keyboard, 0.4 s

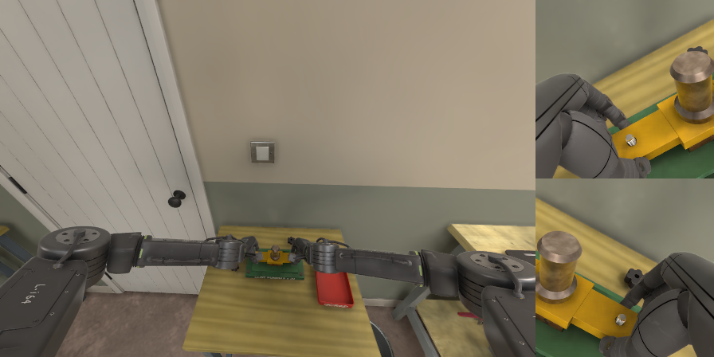R 89 618 374, -31 95 1, 4 0 100, 16, tips 13 19 104, 12 58 105, 6 37 59, -8 34 53, -17 33 48. L -39 618 379, 31 95 -1, -4 0 -100, 16, tips 13 -19 104, 14 -58 105, 6 -37 59, -8 -34 53, -18 -33 48. Base. Camera 671, 0 59 81, 100 0 0

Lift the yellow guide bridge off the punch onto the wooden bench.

R> r5 x15 thumb 0 1 0 index 1 -1 0 middle 0 0 -3 ring 0 0 -3 little 0 0 -2 L> r5 x15 thumb 0 -1 0 index 0 2 0 middle 0 0 -1 ring 0 0 -2 little 0 0 -2
